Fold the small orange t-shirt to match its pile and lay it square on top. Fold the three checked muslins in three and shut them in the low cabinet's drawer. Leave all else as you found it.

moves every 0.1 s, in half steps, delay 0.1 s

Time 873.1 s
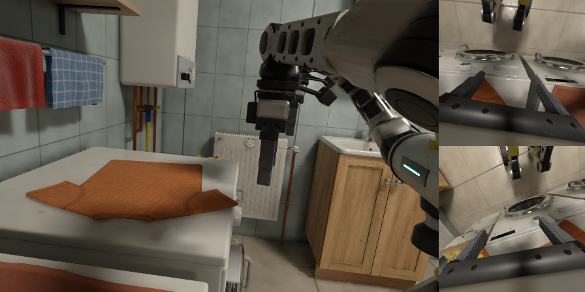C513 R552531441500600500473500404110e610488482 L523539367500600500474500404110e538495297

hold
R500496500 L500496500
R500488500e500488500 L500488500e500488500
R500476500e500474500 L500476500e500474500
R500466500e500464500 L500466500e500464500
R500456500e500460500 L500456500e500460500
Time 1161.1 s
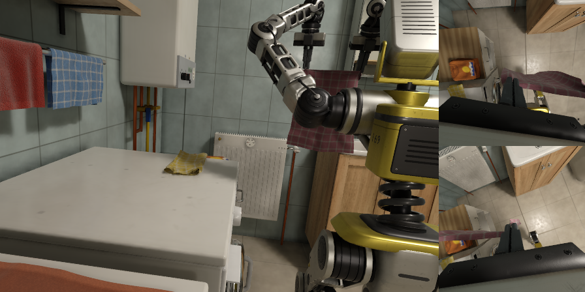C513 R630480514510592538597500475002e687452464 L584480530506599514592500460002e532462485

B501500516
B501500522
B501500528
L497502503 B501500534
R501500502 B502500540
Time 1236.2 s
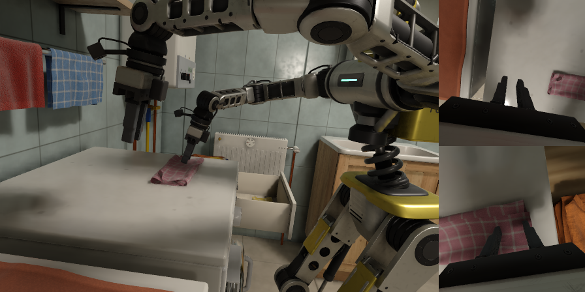C513 R476568483471596502510500600045e541507534 L459531378482598503514500599020e533474345

R508500543
R505500527
R502500514
hold
hold
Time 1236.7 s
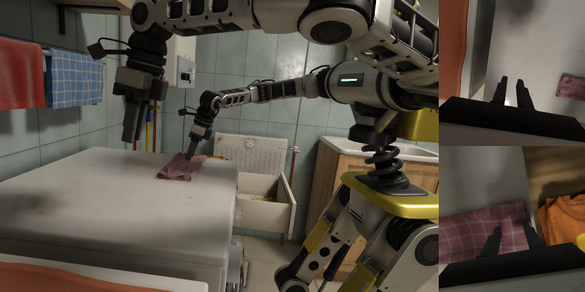C513 R477568490471596502509500600046e545506538 L459531378482598503514500599020e533474345

hold
R500504497501502502500
R500504500
R501504507
R503504516
R504504520
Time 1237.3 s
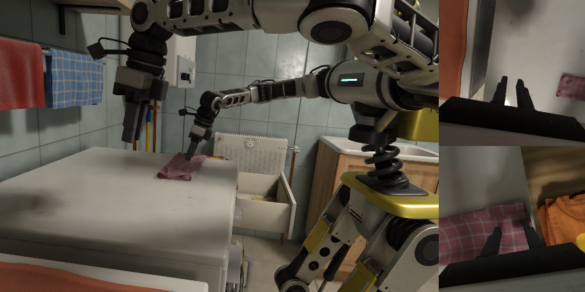C513 R478569491470595503510500599045e546506539 L459531378482598503514500599020e533474345

R503504521
R503504521
R503504521
R503504521
R503504521
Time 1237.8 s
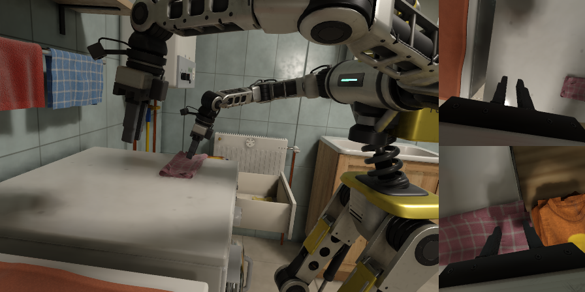C513 R478569497470595503510500599045e549505541 L459531378482598503514500599020e533474345

R503504521
R504504523
R504502523
R504502520
hold
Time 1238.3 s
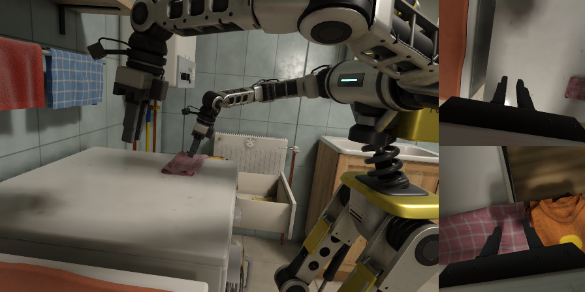C513 R479569502470595503510500599046e552505544 L459531378482598503514500599020e533474345

hold
hold
hold
hold
hold
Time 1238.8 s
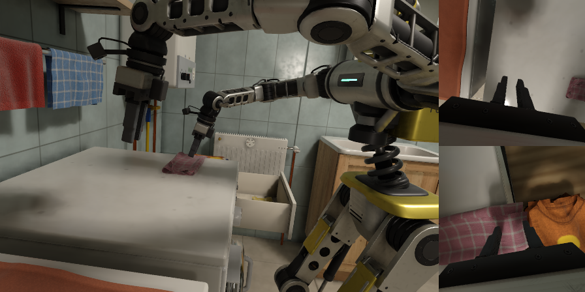C513 R479569502470595503510500599046e552505544 L459531378482598503514500599020e533474345

hold
R500490503e498488501
R500476506500500497500
R500466506
R501468507499500498503
R501482507489498496500
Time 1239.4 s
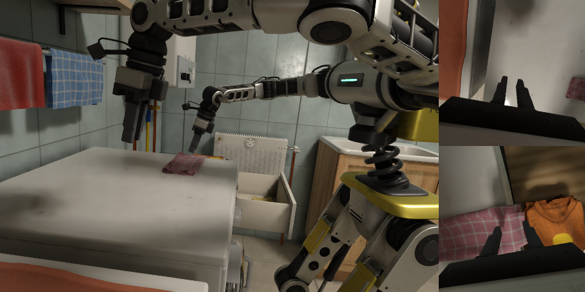C513 R479562503472596502510501599049e553502545 L459531378482598503514500599020e533474345

R501494507479496494500
R502500509474496491500
R502500509472496492500
R502500509472496492500
R502500509472496492504
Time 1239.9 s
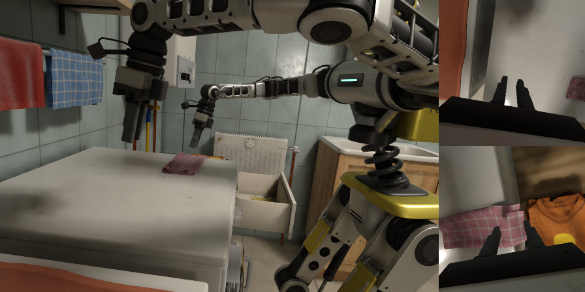C513 R480562506479595477507525597049e557502547 L459531378482598503514500599020e533474345

R502498509472498492500
R504498507474498491506
R504496507472496492500
R502498509472496492500
R502498509472496492500
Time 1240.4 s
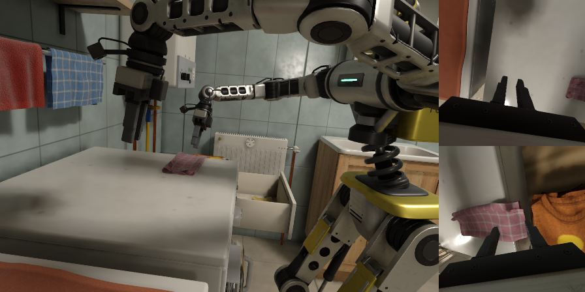C513 R481561508486588455508546588055e558503548 L459531378482598503514500599020e533474345

R504496507472496492503
R502496509475496493500
R502498509473496494500
R502506506470498497500
R501514504470500499500
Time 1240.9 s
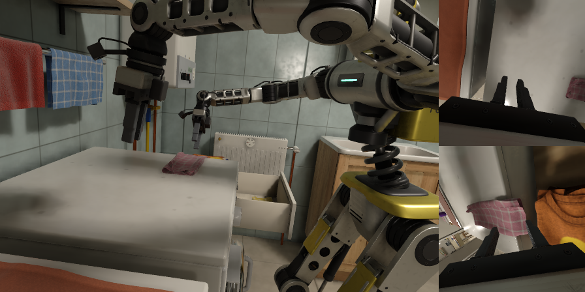C513 R481561510493574433508567573058e556507546 L459531378482598503514500599020e533474345

R500516506471500504500
R501516504470500505500
R501516504469500503500
R501516504471500504500
R500520500483500502500
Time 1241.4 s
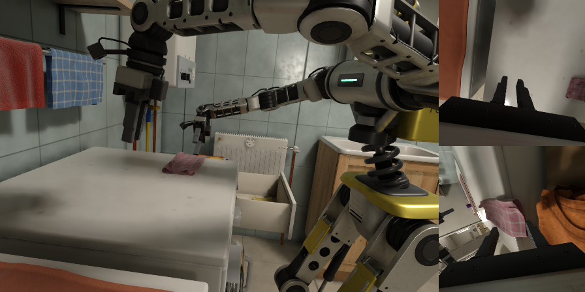C513 R481565511491552415505585552058e554515542 L459531378482598503514500599020e533474345

R499526496
R499528493
R500526494
R500516497
hold
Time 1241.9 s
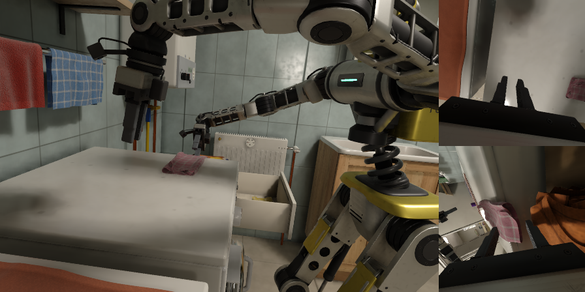C513 R481571510491550414506587550058e551519539 L459531378482598503514500599020e533474345

hold
hold
R498502494500500500504
R497502487500500500508
R498502483
R498502483
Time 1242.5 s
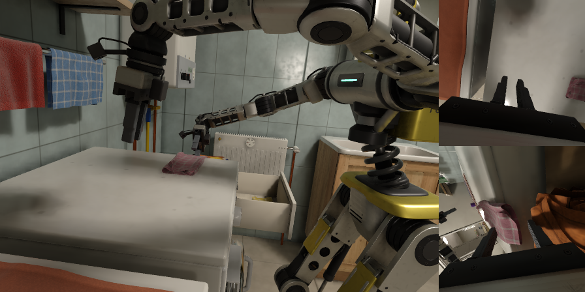C513 R481572508491550414506587550066e552519539 L459531378482598503514500599020e533474345

R497502479
R498504473
R496504471
R498502473498502501493
R498498486
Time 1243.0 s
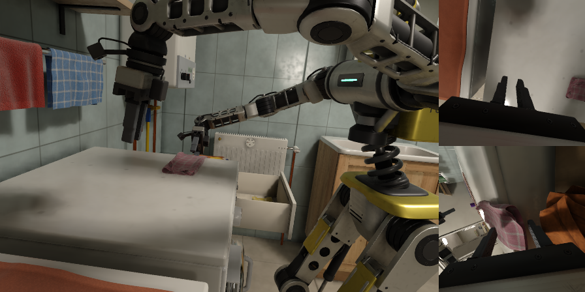C513 R480573501490550414506587549058e552520539 L458531378482598503514500599020e533474345

R500496500500500500492
hold
R500496503500500500492
R501494504
R500494506500500500493
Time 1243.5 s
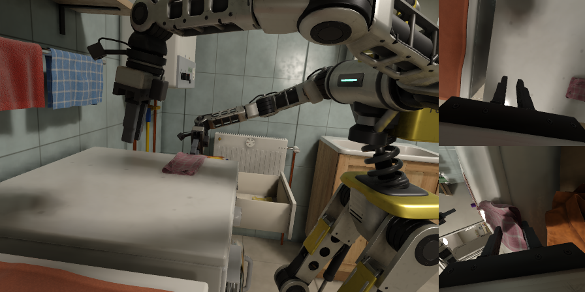C513 R480572501490550414506587549043e553519540 L459531378482598503514500599020e533474345

R500496503
R500496503500500500492
R501496504
R501496504500500500492
R501496504
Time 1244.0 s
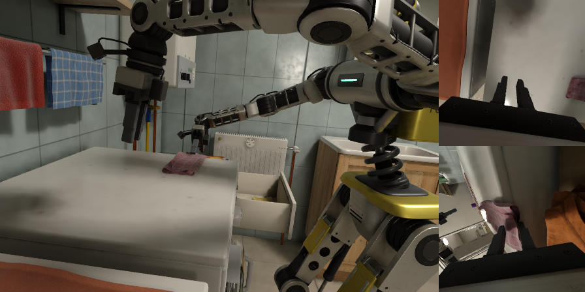C513 R480571502490550414506587549020e553519540 L459531378482598503514500599020e533474345

R500496503500500500495
R500496503
R500496500500500500495
R500496500
R500496500500500500497
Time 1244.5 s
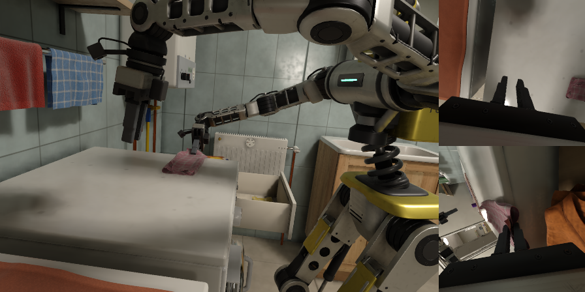C513 R480569503490550414506587549009e553518540 L459531378482598503514500599020e533474345

R500496500
R500496500500500500503
hold
hold
R500500500500500500495
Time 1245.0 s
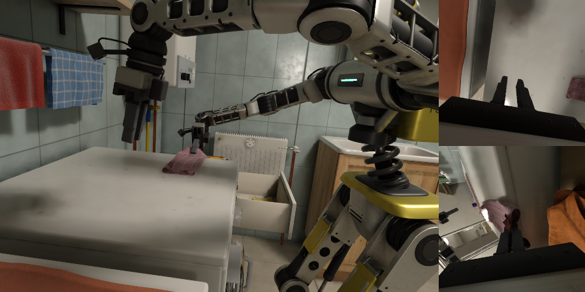C513 R480569503490550414506587549004e553518541 L459531378482598503514500599020e533474345

hold
R501500502
hold
hold
hold
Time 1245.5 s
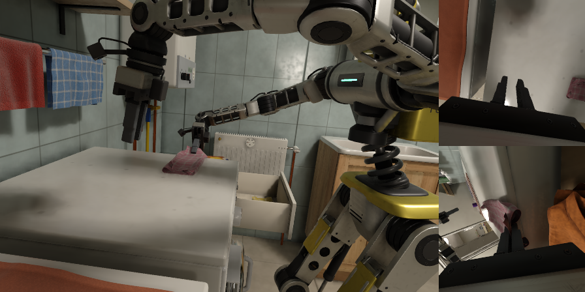C513 R481568503490549414505587549003e554518541 L459531378482598503514500599020e533474345

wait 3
R501478502504500499500
R501454502509500498500
R501440502510500499500
R503442500508500501500
R500442500508500501500
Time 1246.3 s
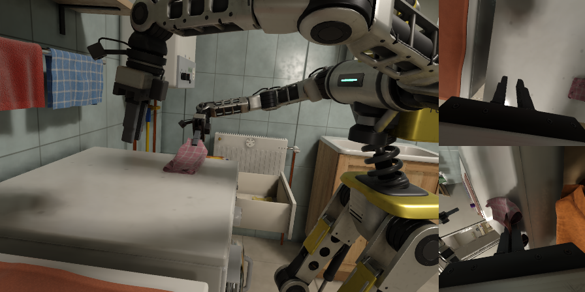C513 R481556503490556418506583556003e557511545 L459531378482598503514500599020e533474345

R501440502509498498500e508466512
R503436500513498497500e505460512
R504434502519500497500
R504432502521500497500
R504432502521500497500
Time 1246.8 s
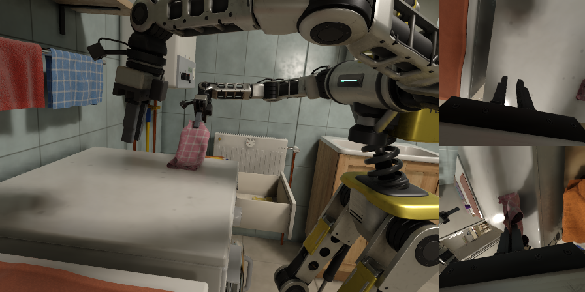C513 R482538504492568427508573568003e558502548 L459531378482598503514500599020e533474345

R504432502523500499500
R505432503521500497500
R509436508521500497500
R514442509521498497500
R516442512521498497500
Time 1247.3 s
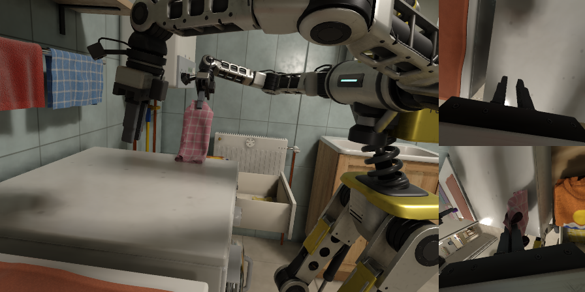C513 R484521506494582443509557581003e557494548 L459531378482598503514500599020e533474345

R517442514523500496500
R517442514523500496500
R520448511521500497500
R537468513517500498500
R554490517513500499500
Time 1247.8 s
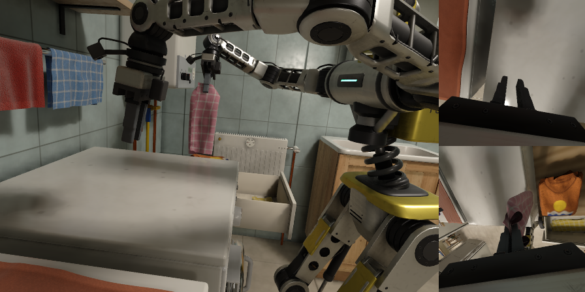C513 R492509509495591460510541591003e557489548 L458531378482598503514500599020e533474345

R563500517510500499500
R564500516509498498500
R563500514510498496500
R563500514510500496500
R564506513509500498500
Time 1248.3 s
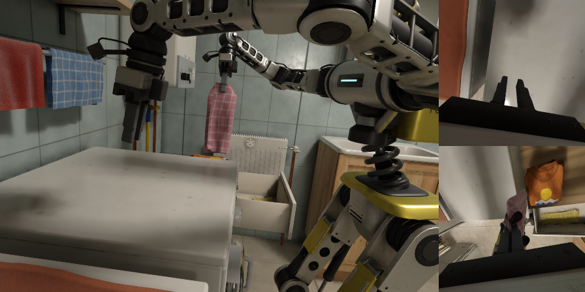C513 R507509513496594467510533594003e570489554 L458531378482598503514500599020e533474345

R564512513506500498500
R564514510504500499500
R564514510504500499500
R564514510504500499500
R564514510506500498500
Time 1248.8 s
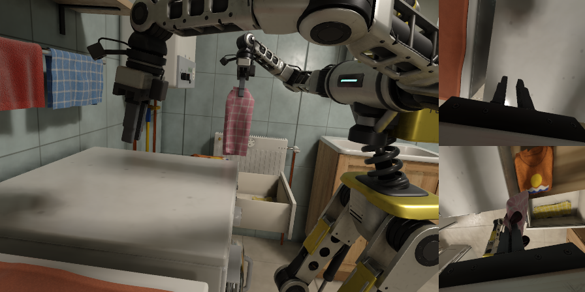C513 R525512516497596472511528595003e587490558 L459531378482598503514500599020e533474345

R564514510506498498500
R562518510504498499500
R552532511
R545546512e567508495
R539554511497500500500e566510490
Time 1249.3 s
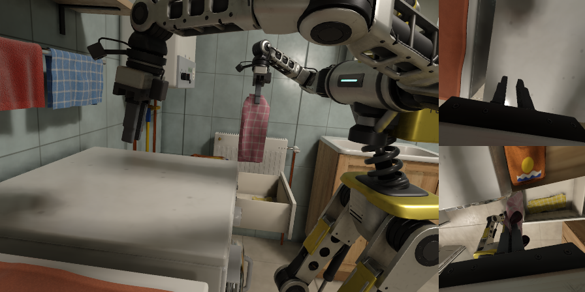C513 R541520519498597475510525596003e605491557 L459531378482598503514500599020e533474345

R537554513e566506488
R537554513497500500500e563504485
R537554513e561506482 Le500500500
R537554513498500501500
R539554511498500501500
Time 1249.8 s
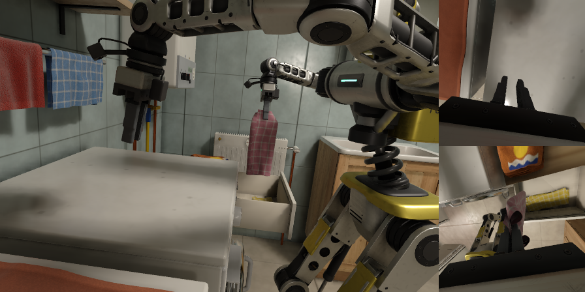C513 R551535522497596473510528596003e622493552 L458531378482598503514500599020e533474345

R539554511497500500500
R536554511
R527556506497500500500e532504482 Le502500499
R517556501e518508487
R511556501497500500500
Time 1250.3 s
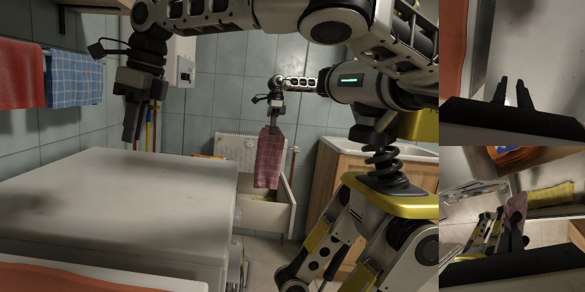C513 R559550524497595470510530595003e632493547 L459531378482598503514500599020e533474345

R510556499
R511556498498500501500
R511556498497500503500
R511556501496502501500e502508499 Le498500501
R511552501e500508500
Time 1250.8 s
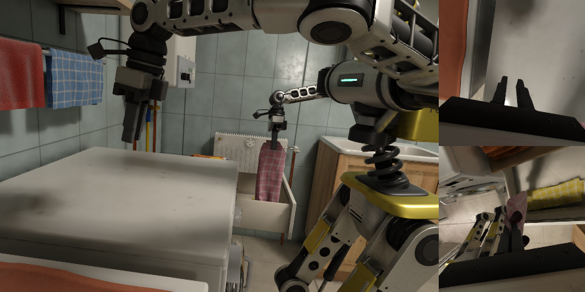C513 R562566524497594467510534594003e633493547 L459531378482598503514500599020e533474345

R506532500
R503510500500500500500
hold
hold
hold
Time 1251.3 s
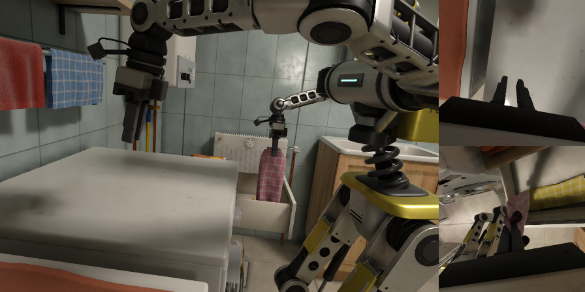C513 R563570524496594466511534593003e633494547 L459531378482598503514500599020e533474345

hold
hold
hold
hold
hold
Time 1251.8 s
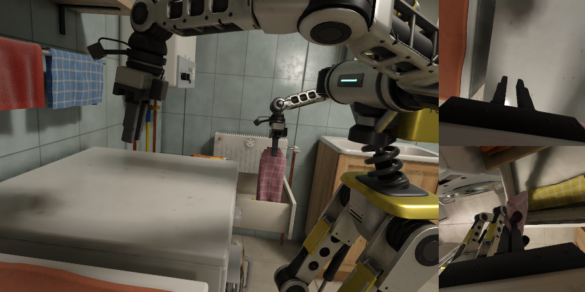C513 R563570524496594466511534593003e633494547 L459531378482598503514500599020e533474345

hold
hold
hold
hold
R498516489497500500500
R497534479494500500500
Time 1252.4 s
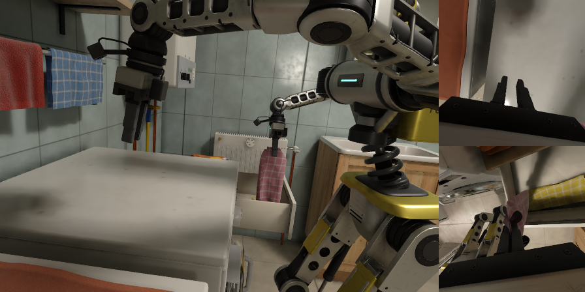C513 R563571523497594465511535593003e632494547 L459531378482598503514500599020e533474345

R496542477493500501500
R497540481494500502500e485512507
R498534501491500502500e493516504
R503528524489500502500
R505528536486500502500
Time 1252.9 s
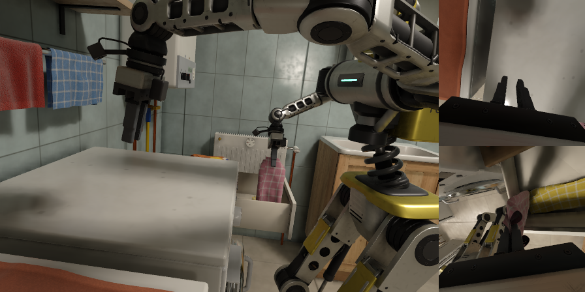C513 R563582523495590457510544589003e628497549 L459531378482598503514500599020e533474345

R503528537489500502500
R504532539493500501500
R506538540496500501500
R504542541496500501500e485520505
R504542541497500500500e481522506
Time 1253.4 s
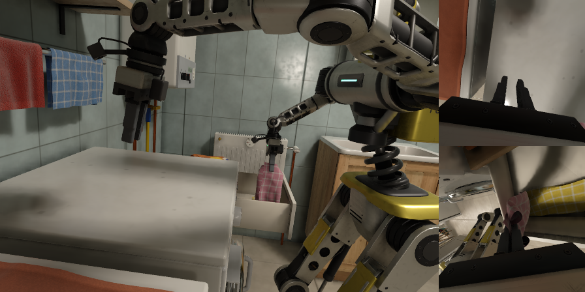C513 R564591533494587451509550586003e625501551 L459531378482598503514500599020e533474345

R506542540497500500500e477520507
R504540539e478520506
R503532531498500501500e478518506
R503520524498500501500e456478520
R503518521e420444533
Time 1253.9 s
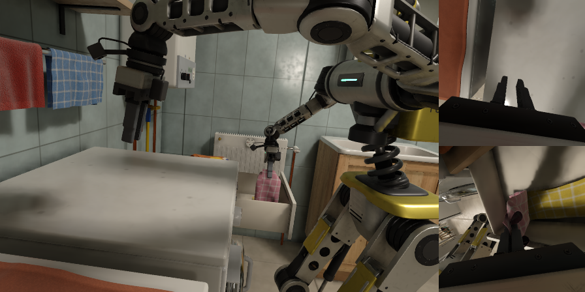C513 R565600542494586449509552585003e617503553 L459531378482598503514500599020e533474345

R503524521e409452529
R502532527504500499500e411474519
R502538533507500499500e418490510
R503542537510500499500
R504544539513500499500
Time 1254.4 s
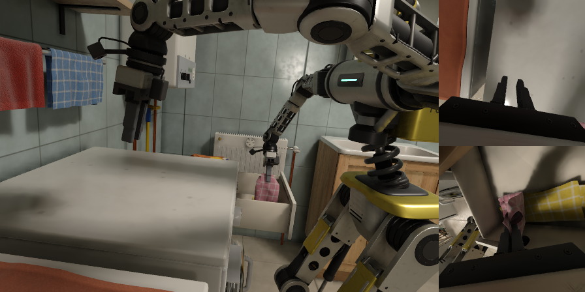C513 R566610551495588454509547588003e594496558 L459531378482598503514500599020e533473345

R503544537511500498500
R503544537511500498500
R503544537513500499500
R503542537513502499500e471536491
R502538533514502498500e486532493
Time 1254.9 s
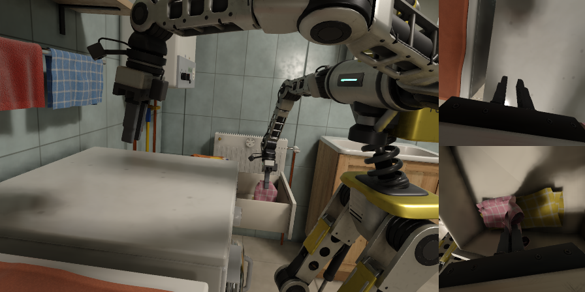C513 R566621560496593462510538592003e579503556 L459531378482598503514500599020e533474345

R505534530517500498500e493524495
R504532529520500499500e495522497
R504532529520500499500e493522495
R502532527519500497500e495522494
R502528527517500498500e498520494
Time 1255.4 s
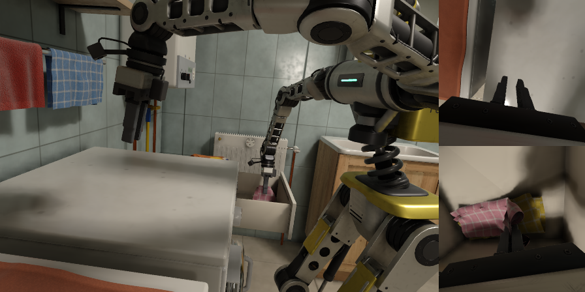C513 R568630568498598478511522597003e578510554 L459531378482598503514500599020e533474345

R502518517511500498500
hold
hold
hold
R501500502501500502500
R502506506506500500500
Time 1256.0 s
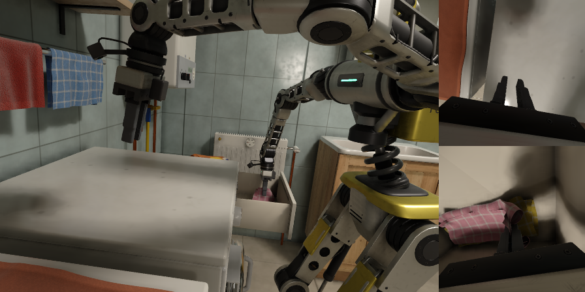C513 R568633570498599484511517598003e577511554 L459531378482598503514500599020e533474345

R502512511513500499500
R502514514514500498500
R502512514513500499500
R501508510508500501500
hold
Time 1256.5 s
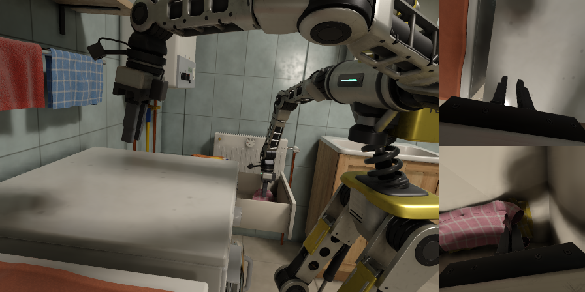C513 R568635573499600493511507599003e576513553 L459531378482598503514500599020e533474345

hold
hold
R501502504502500499510e508502501
R502502509506500498517
R502502511507500499500
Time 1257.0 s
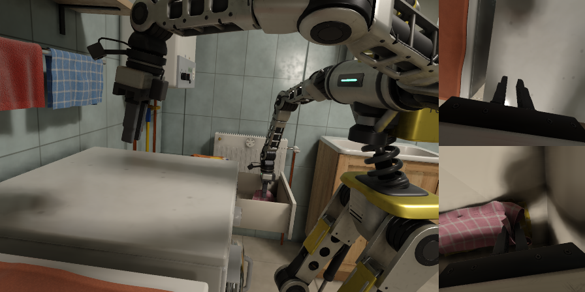C513 R569636574500600496511504599020e577513553 L459531378482598503514500599020e533474345

R499502508506500500515
R502502506
R500500503502500499515
R498498501
R500496500500500500514
